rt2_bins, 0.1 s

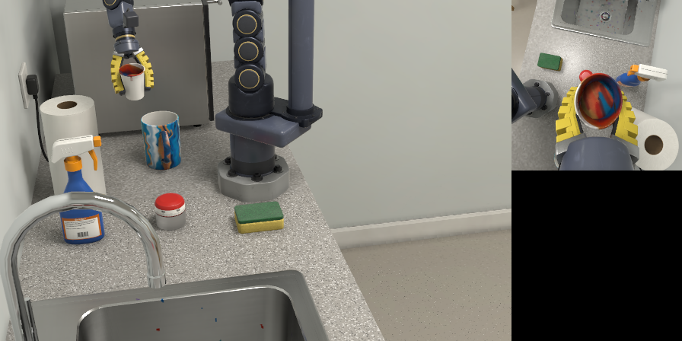R 224 -124 293, 35 47 -81, 78 -63 -3, 38. Camera 1186 857 816, -72 -51 -47, -57 82 -2

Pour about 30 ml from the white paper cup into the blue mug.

0 115 114 124 127 132 115 161
